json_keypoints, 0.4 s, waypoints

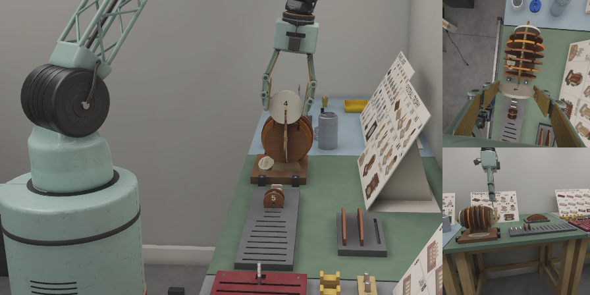R 623 -434 223, 0 14 -99, -1 -99 -14, 97. Base. Camera -1321 -517 700, 95 13 -29, 13 -99 -3
{"arm": {"points": [623.2, -451.0, 341.8, 623.6, -375.8, 231.4, 622.2, -492.1, 214.7]}, "base": [0.0, 0.0, 0.000]}

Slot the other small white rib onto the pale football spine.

{"arm": {"points": [622.4, -448.9, 290.7, 623.6, -379.2, 179.1, 621.4, -486.4, 164.6]}}
